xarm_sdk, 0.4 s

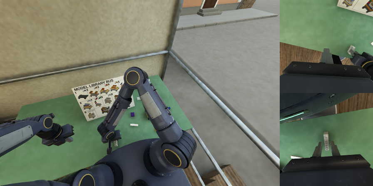R 262 82 55, 0 -1 -100, 9 100 -1, 29. L 302 291 214, 0 0 -100, 15 -99 0, 0. Base. Camera 43 -24 805, 58 -21 -79, -34 -94 0
right.set_servo_cartesian([262.2, 81.8, 55.4, -179.5, 0.1, 174.9])
right.set_gripper_position(221)
left.set_servo_cartesian([302.1, 291.0, 214.0, 179.9, 0.1, 8.9])
left.set_gripper_position(0)
base.move(0.0, 0.0, 0.0)

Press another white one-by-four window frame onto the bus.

right.set_servo_cartesian([262.4, 81.7, 40.5, -180.0, 0.2, 174.4])
left.set_servo_cartesian([302.1, 291.1, 214.0, 179.9, 0.1, 8.9])
base.move(-0.2, -0.2, 0.0)
